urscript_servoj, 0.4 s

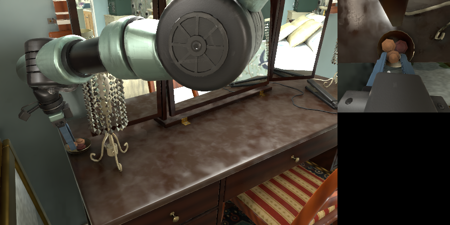R joints 11 79 109 36 -111 -67 100, 534 -312 781, -10 -18 -98, -61 79 -8, 31. Torso joints 563. Camera 31 278 1230, 25 -86 -44, -96 -26 -2
servoj([0.1864, 1.3803, 1.9003, 0.6275, -1.9383, -1.1699, 1.7443])
rq_move(155)
set_torso([0.563])

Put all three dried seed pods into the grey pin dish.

servoj([0.1474, 1.4186, 1.8922, 0.7035, -1.9278, -1.1865, 1.7063])
rq_move(98)
